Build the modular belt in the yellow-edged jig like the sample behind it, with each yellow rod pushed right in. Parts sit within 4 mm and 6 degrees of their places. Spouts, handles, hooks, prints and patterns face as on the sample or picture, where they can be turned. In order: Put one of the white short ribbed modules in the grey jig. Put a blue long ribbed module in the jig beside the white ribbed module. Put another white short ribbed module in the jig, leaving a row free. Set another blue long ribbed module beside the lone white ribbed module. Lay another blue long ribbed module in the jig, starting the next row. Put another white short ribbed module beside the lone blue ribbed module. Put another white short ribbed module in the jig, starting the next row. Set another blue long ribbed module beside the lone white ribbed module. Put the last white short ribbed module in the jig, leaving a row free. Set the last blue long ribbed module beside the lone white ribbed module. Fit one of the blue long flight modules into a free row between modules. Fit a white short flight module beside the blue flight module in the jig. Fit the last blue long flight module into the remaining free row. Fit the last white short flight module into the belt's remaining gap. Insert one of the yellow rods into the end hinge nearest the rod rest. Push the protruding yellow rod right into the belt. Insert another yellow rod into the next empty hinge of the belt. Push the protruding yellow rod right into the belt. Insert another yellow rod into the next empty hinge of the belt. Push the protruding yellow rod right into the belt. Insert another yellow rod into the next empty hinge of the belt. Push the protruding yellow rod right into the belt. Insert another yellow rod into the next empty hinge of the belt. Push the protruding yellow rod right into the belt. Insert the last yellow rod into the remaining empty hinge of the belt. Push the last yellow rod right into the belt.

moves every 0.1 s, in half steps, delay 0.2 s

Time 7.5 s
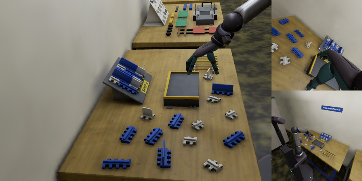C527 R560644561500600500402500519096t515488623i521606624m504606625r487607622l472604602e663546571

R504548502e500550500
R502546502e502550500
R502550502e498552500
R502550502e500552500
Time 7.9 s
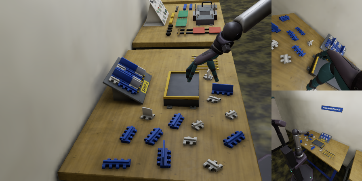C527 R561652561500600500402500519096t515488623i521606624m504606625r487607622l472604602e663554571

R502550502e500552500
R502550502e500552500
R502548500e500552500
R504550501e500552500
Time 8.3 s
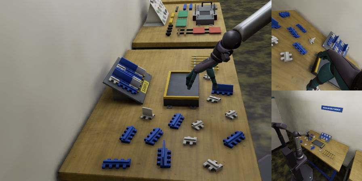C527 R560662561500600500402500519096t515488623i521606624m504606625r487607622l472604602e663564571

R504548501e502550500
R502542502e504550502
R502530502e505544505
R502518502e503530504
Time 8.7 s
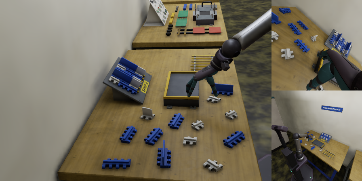C527 R561670560500600500402500519096t515488623i521606624m504606625r487607622l472604602e663571571

hold
hold
hold
hold
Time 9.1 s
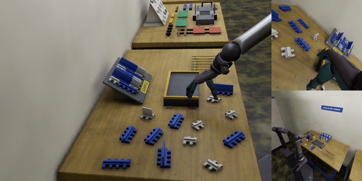C527 R561673561500600500402500519096t515488623i521606624m504606625r487607622l472604602e664576572

Ri499500500m500493500r500499500
Ri497500500m500467494r500480501l501492504
Ri495500500m501444473r501448487l503463506
Ri495500500m502448456r502437457l507439486
Rm501471460r502456447l507445457
Rm501491477r502484459l505472452
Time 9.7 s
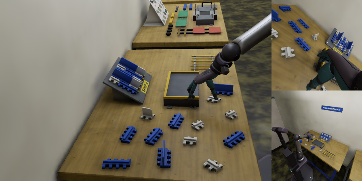C527 R561673561500600500402500519087t515488623i518605624m505573619r488584622l473593607e663576572

Rr501498486l501496471
Rm501499494r500500498l500501491
Rr500500498l500500498
Rm500500497r500501496l500500498
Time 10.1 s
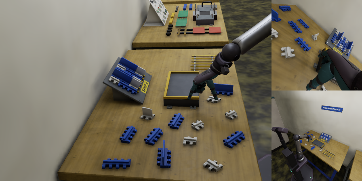C527 R561673561500600500402500519072t515488623i515605624m506544578r490539569l479539562e663576572

hold
hold
hold
hold
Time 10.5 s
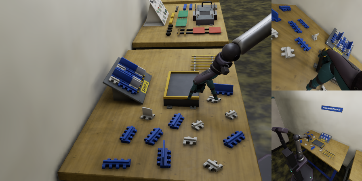C527 R561673561500600500402500519072t515488623i515605624m506543574r490540566l479539559e663576572

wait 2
R500498498500502500500t500510501i500484501
R501498496498504500500t500512501i500483498
R497498490498508502500t500513501i500485496
R496498485496512501500t500510497i501486483
R493498477496518501500t500511491i501488485
R491498473494522501500t501513483i501490489
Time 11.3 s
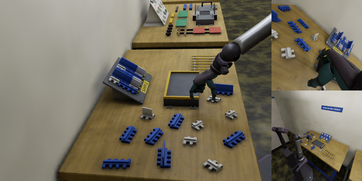C527 R560673559500600499403500523050t515501624i515587621m506543574r490540566l479539559e663577570

R492498471494524503500t501510485i501491497
R490498468494526503500t501511490i502488500
R490498468494526503500t500511497i501489500
R490500466494526503500t501511499i501495500
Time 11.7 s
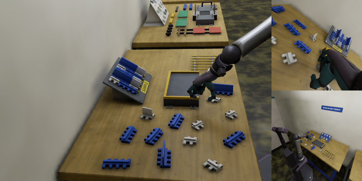C527 R558673554499600496406500535028t517515608i517572608m506543574r490540566l479539559e662578565

R490500468494526503500t501509500i500497500
R490500466493526505500t501506500
R490500466493528505500t500501500
R490502466493528505500t500501498i501493497m500500498r500500499l500500499
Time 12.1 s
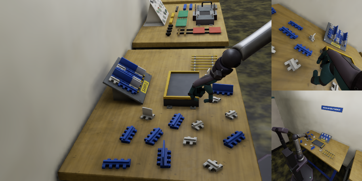C527 R556673548496600492413500550011t517528607i518564608m506543574r490540566l479539559e660581558

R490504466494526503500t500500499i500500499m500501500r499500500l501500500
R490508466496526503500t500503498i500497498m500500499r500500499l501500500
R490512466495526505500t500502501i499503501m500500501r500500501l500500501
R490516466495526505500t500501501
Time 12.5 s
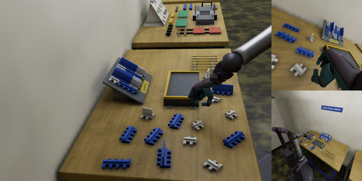C527 R554673542492599490423500563008t518530606i518561607m506544573r490540566l479539559e658584551

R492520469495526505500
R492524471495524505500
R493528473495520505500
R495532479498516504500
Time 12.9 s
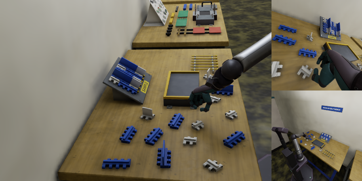C527 R551677536487598489434500575007t517531606i518563608m506543574r490540567l478539560e656590544

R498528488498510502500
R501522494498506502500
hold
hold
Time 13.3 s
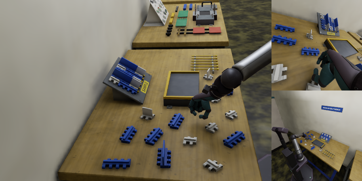C527 R550682532484598488441500581007t517531606i518563608m506543574r490540567l478539560e654594539

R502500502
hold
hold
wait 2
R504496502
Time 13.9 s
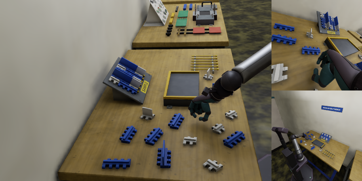C527 R550683532483598488442500581007t517531606i518563608m506543574r490540567l478539560e654594539

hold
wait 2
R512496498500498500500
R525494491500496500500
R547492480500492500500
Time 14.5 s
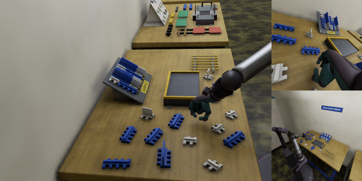C527 R551683532484598488441500581007t517531606i518563608m506543574r490540567l478539560e655593539

R566492470500490500500
R579496464500488500500
R582500462500488500500
R566504470500490500500
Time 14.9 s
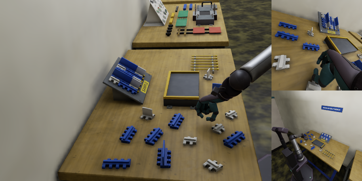C527 R561682527484598487437500578007t517531606i518563608m506543574r490540567l478539560e662590540

R547504480500492500500
hold
R510500497
hold
